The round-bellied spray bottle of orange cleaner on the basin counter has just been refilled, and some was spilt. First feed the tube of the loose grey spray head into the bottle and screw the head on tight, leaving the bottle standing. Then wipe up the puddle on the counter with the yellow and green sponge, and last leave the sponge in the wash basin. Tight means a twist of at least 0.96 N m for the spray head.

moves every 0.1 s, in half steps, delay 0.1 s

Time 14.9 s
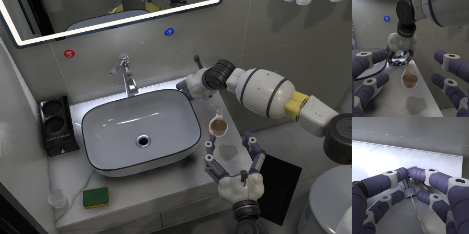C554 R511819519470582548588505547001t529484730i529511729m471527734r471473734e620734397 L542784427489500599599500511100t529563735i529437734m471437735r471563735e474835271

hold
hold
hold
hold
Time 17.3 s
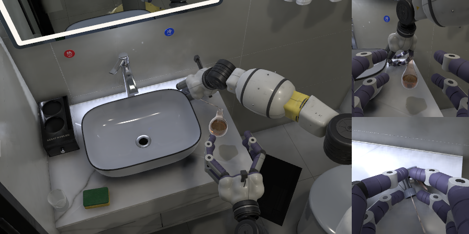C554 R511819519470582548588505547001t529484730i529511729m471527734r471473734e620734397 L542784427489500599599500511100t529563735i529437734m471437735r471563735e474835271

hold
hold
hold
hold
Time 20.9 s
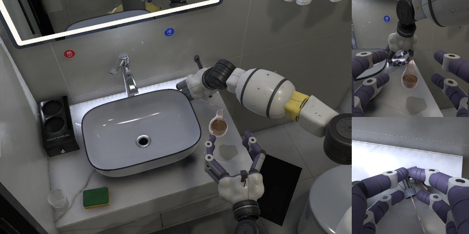C554 R511819519470582548588505547001t529484730i529511729m471527734r471473734e620734397 L542784427489500599599500511100t529563735i529437734m471437735r471563735e474835271

hold
hold
hold
hold
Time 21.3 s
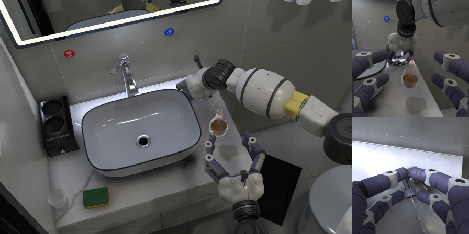C554 R511819519470582548588505547001t529484730i529511729m471527734r471473734e620734397 L542784427489500599599500511100t529563735i529437734m471437735r471563735e474835271

hold
hold
hold
hold
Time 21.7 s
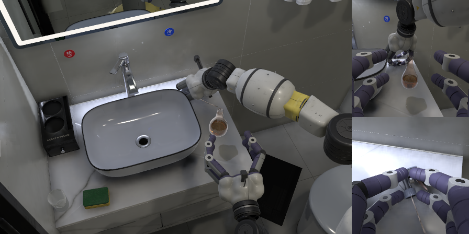C554 R511819519470582548588505547001t529484730i529511729m471527734r471473734e620734397 L542784427489500599599500511100t529563735i529437734m471437735r471563735e474835271

hold
hold
hold
hold
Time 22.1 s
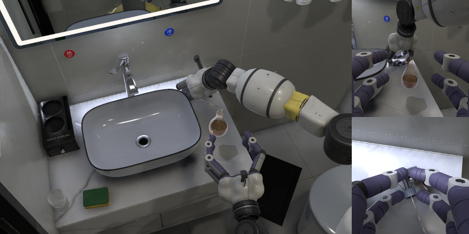C554 R511819519470582548588505547001t529484730i529511729m471527734r471473734e620734397 L542784427489500599599500511100t529563735i529437734m471437735r471563735e474835271

hold
hold
hold
hold
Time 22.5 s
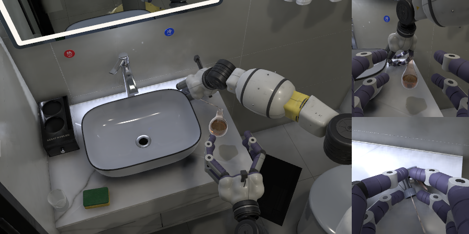C554 R511819519470582548588505547001t529484730i529511729m471527734r471473734e620734397 L542784427489500599599500511100t529563735i529437734m471437735r471563735e474835271

R500494502
R500486504
R502474506
R504466506
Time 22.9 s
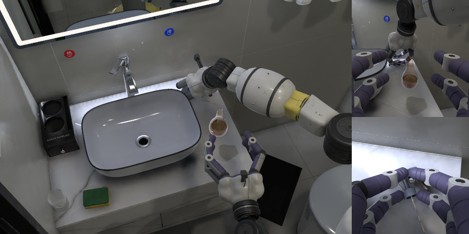C554 R511817519470582548588505547001t529484730i529511729m471527734r471473734e620733397 L542784427489500599599500511100t529563735i529437734m471437735r471563735e474836271

R509454507504496502500
R511446509508494503500
R517442511512490505500
R515440507513486509500
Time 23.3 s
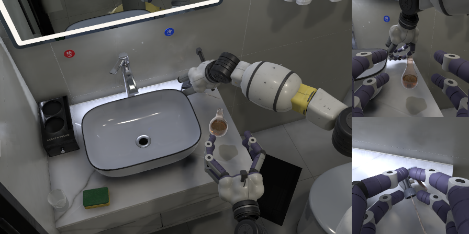C554 R513808521468579551587503549000t529484730i529511729m471526734r471473734e626729400 L542784427489500599599500511100t529563735i529437734m471437735r471563735e474835271

R520442502517480515500
R522444498520478518500
R523448490520478524500
R521450482516478529500
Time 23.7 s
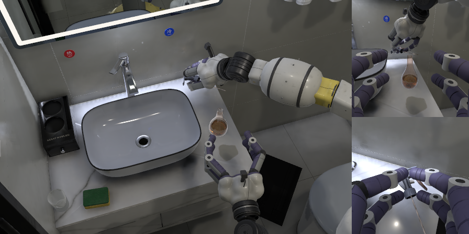C554 R516795522454569557580503560000t529484730i529511729m471526734r471473734e646723406 L542784427489500599599500511100t529563735i529437734m471437735r471563735e473835271

R524452474515480531500
R526454468513480535500
R523456460509480537500
R525458460507480538500
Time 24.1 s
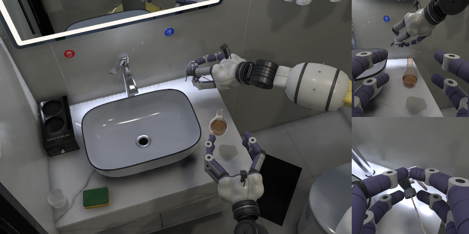C554 R519784516435550557570511570000t529485730i529510729m471526734r471473734e671725408 L542784427489501599599500511100t529563735i529437734m471437735r471563735e473835271

R524458454507480538500
R526460452507480540500
R528462450505480540500
R530462449503482540500
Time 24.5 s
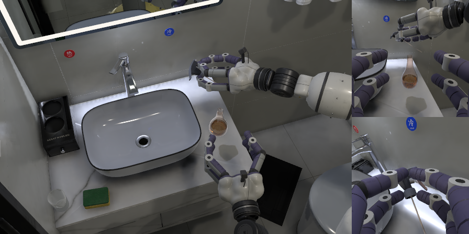C554 R523774507418529550557523579000t529485730i529510729m471526734r471473734e691735406 L542784427489501599599500511100t529563735i529437734m471437735r471563735e473835271

R532458449503482540500
R530460447505482540500e553492488
R532460451507482540500e543500489
R532460451507482538500e533510489
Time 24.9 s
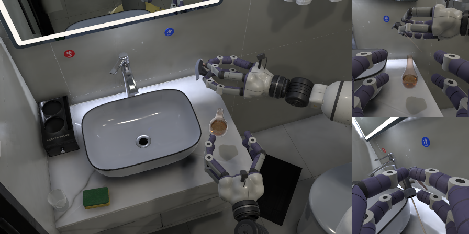C554 R530763495408502540538534586000t529485730i529510729m471526734r471473734e707740402 L542784427489501599599500511100t529563735i529437734m471437735r471563735e474836271

R534462453507480538500e525516490
R533462455507482538500e517524491
R529470458507484538500
R529470460507486540500
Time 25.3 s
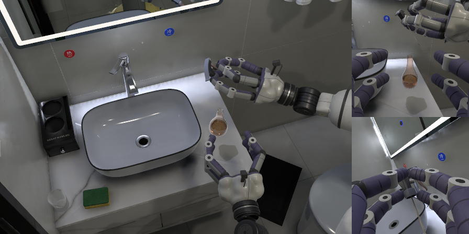C554 R536755486407480530521537590000t529485730i529510729m471526734r471473734e711743400 L542785427489501599599500511100t529563735i529437734m471437735r471563735e474836271

R525478458507486542500
R521486458505488542500
R515496461505490540500
R511502463505492538500
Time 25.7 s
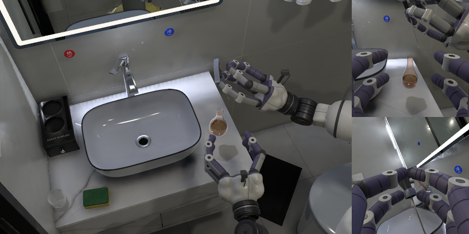C554 R541749478413455521504536593000t529485730i529510729m471526734r471473734e710753398 L542784427489501599599500511100t529563735i529437734m471437735r471563735e474836271

R507506467503494534500
R504510474500496528500
R503508482500498522500
R501506488499500516500
